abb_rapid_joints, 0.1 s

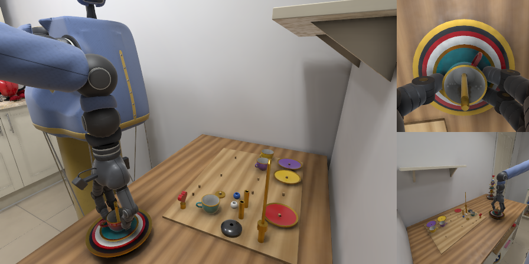R joints 116 60 -128 134 -71 -1 -14, 530 -352 75, 0 -1 -100, -99 11 0, 47, tips 0 -35 176, 15 35 178, -15 35 177. Torso joints 663. Base. Camera 954 -622 475, -50 79 -35, 85 53 -1
MoveAbsJ [115.8,60.2,-128.0,133.8,-71.0,-1.4,-14.4], vmax, fine, tool0;
g_MoveTo 47.4;
Set_thumb [0.0,-35.2,175.9];
Set_index [15.2,34.8,177.7];
Set_middle [-15.2,34.6,177.4];
Set_torso [663.0];
Set_base [0.0,0.0,0.0];

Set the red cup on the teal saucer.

MoveAbsJ [115.9,60.2,-128.5,133.7,-70.6,-1.8,-14.6], vmax, fine, tool0;
g_MoveTo 32.9;
Set_thumb [0.0,-28.9,174.5];
Set_index [15.2,28.1,176.6];
Set_middle [-15.2,29.0,176.4];
